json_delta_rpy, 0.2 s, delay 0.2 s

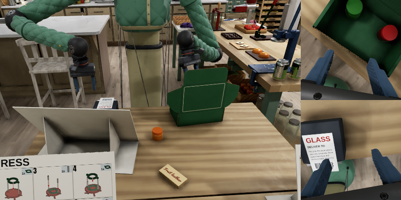R 638 -259 959, 0 1 -100, 17 -99 -1, 68. L 533 283 958, 31 20 -93, 54 -84 0, 57. Base. Camera 1632 81 1449, -87 -2 -49, -1 100 -2

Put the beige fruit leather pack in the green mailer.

{"right": {"position": {"x": 0.1, "y": 0.3, "z": 0.0}}, "left": {"position": {"x": 0.4, "y": 0.3, "z": -0.3}}, "base": {"forward": -1.1, "left": -27.3, "turn_left": 7.2}}
